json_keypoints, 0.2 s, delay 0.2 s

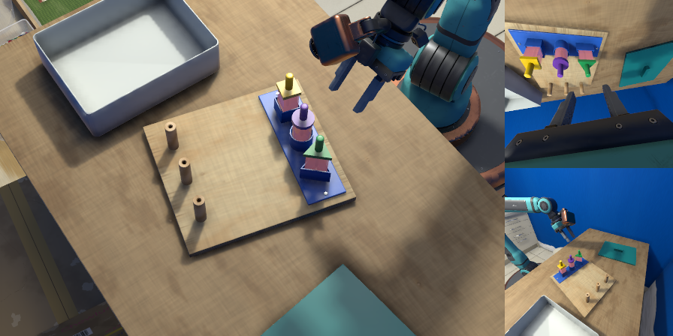R 560 -49 233, 56 -17 -81, 29 96 0, 50. Camera 1313 233 1373, -41 -26 -87, -54 84 0
{"arm": {"points": [492.7, -27.9, 330.0, 549.9, -82.3, 233.0, 570.5, -15.1, 233.0]}}

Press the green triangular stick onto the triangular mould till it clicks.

{"done": true}
